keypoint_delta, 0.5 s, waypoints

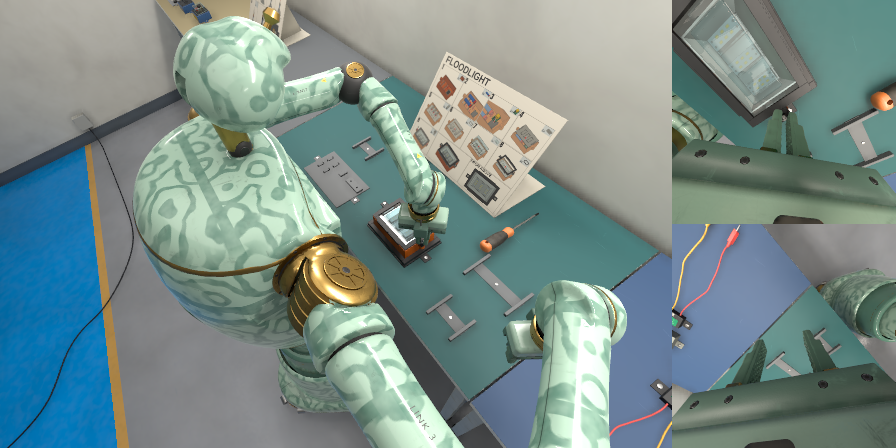R 224 665 153, 0 100 1, -100 0 2, 52. L 90 781 479, 1 100 0, 96 -1 -29, 8. Base. Camera 855, -14 81 57, 98 18 0

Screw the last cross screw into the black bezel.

R500500500 L500501501490501492508501506 B500500500
